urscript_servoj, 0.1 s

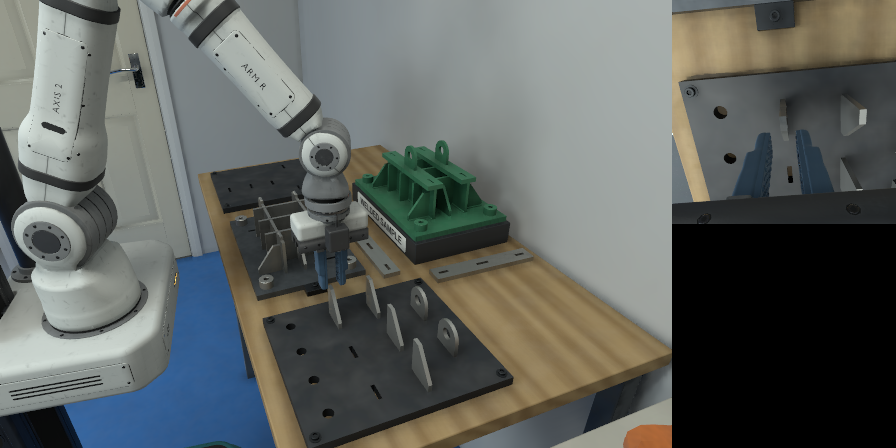R joints 13 15 126 0 38 -111, 451 -90 84, 0 0 -100, 99 13 0, 20. Torso joints 484. Base. Camera 337 -709 527, 17 86 -48, 98 -22 -3
servoj([0.2290, 0.2685, 2.2077, 0.0087, 0.6629, -1.9420])
rq_move(210)
set_torso([0.484])
set_base([0.000, 0.000, 0.0000])

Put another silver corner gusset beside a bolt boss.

servoj([0.2275, 0.2744, 2.2107, 0.0057, 0.6534, -1.9383])
